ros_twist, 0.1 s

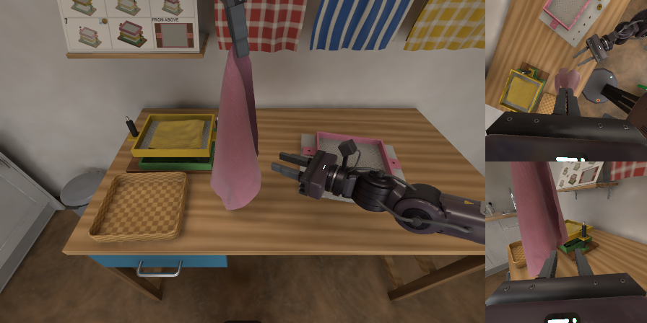R 497 -97 201, 55 81 -18, 83 -56 0, 33. L 506 1 468, 10 -17 -98, -94 -35 -3, 2. Base. Head 0 47. Camera 135 -2 595, 68 0 -73, 0 -100 0

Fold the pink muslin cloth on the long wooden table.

right_twist: {linear: {x: 0.011, y: 0.040, z: 0.011}, angular: {x: 0.00, y: 0.00, z: 0.00}}
right_gripper: {position: 0.033}
left_twist: {linear: {x: 0.000, y: 0.000, z: 0.000}, angular: {x: 0.00, y: 0.00, z: 0.00}}
left_gripper: {position: 0.000}
cmd_vel: {linear: {x: 0.000, y: 0.000}, angular: {z: 0.00}}
head: {pan: 0.00, tilt: 0.00}
